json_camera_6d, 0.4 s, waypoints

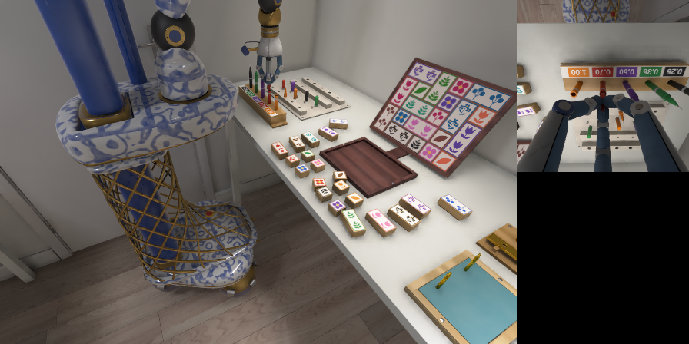R 39 -333 962, 2 75 66, 8 -66 75, 2, tips 0 -9 145, 8 4 145, -8 5 144. Base. Camera 1312, -2 -76 -65
{"arm": {"position": [0.039, -0.333, 0.962], "rotation": [-0.997, -0.040, 0.069, 0.078, -0.659, 0.748], "gripper": 0.002, "thumb": [0.000, -0.009, 0.145], "index": [0.008, 0.004, 0.145], "middle": [-0.008, 0.005, 0.144]}, "base": [0.000, 0.000, 0.000]}

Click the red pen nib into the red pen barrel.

{"arm": {"position": [0.040, -0.320, 0.973], "rotation": [-0.997, -0.040, 0.071, 0.079, -0.660, 0.747], "gripper": 0.025, "thumb": [0.000, 0.014, 0.129], "index": [-0.021, -0.012, 0.120], "middle": [0.020, -0.012, 0.120]}, "base": [0.000, 0.000, 0.000]}
